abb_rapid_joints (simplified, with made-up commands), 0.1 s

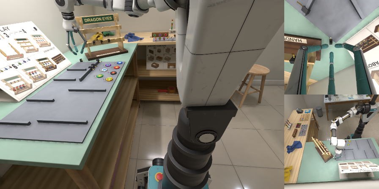R joints 75 65 -58 67 -114 89 164, 634 -573 895, 17 -18 -97, 96 24 13, 27, tips 0 -20 199, 17 10 200, -17 10 199. Torso joints 299. Base. Camera 118 256 1143, 10 -81 -58, -99 -9 -5
MoveAbsJ [74.9,64.8,-57.8,66.7,-113.9,89.2,164.3], v10, fine, tool0;
g_MoveTo 27.1;
Set_thumb [0.0,-20.1,199.1];
Set_index [17.2,9.7,199.6];
Set_middle [-17.4,9.9,199.4];
Set_torso [299.4];
Set_base [0.0,0.0,0.0];

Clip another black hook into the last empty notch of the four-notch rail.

MoveAbsJ [74.3,64.6,-57.9,66.0,-113.9,88.4,163.9], v30, fine, tool0;
g_MoveTo 26.9;
Set_thumb [0.0,-20.2,199.1];
Set_index [17.1,9.6,199.6];
Set_middle [-17.5,10.5,199.4];
Set_base [0.0,0.1,0.0];
